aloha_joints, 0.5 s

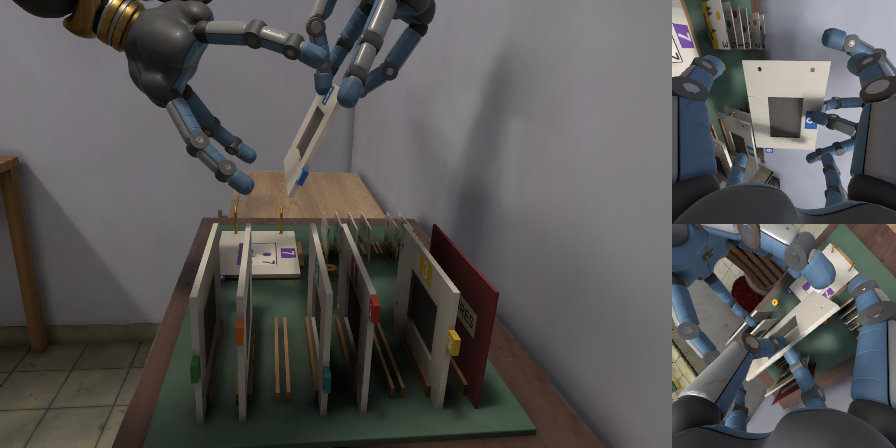R joints 15 94 -97 68 117 -101 53, 688 -17 1175, -44 -1 -90, 90 0 -44, 0, tips 0 -9 178, 116 0 176, 0 10 178, -122 0 175. L joints 22 82 -111 135 13 -108 -24, 617 -10 1140, 88 1 -48, 33 71 62, 195, tips 0 115 175, 112 0 177, 0 -111 177, -111 0 177. Torso joints 455. Base. Camera 613 -627 1217, 13 93 -34, 99 -12 5
[0.385, 1.427, -1.934, 2.348, 0.227, -1.888, -0.420, 1.00, 0.000, 0.115, 0.175, 0.112, 0.000, 0.177, 0.000, -0.111, 0.177, -0.111, 0.000, 0.177, 0.262, 1.647, -1.691, 1.186, 2.045, -1.770, 0.931, 0.00, 0.000, -0.009, 0.178, 0.116, 0.000, 0.176, 0.000, 0.010, 0.178, -0.122, 0.000, 0.175, 0.455, 0.000, 0.000, 0.000]

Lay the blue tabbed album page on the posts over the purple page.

[0.387, 1.432, -1.996, 2.246, 0.138, -1.796, -0.405, 1.00, 0.000, 0.118, 0.175, 0.118, 0.000, 0.174, 0.000, -0.118, 0.174, -0.118, 0.000, 0.174, 0.252, 1.648, -1.691, 1.183, 2.048, -1.763, 0.938, 0.00, 0.000, 0.011, 0.164, 0.116, 0.000, 0.177, 0.000, -0.019, 0.156, -0.129, 0.000, 0.170, 0.455, 0.000, 0.000, 0.000]
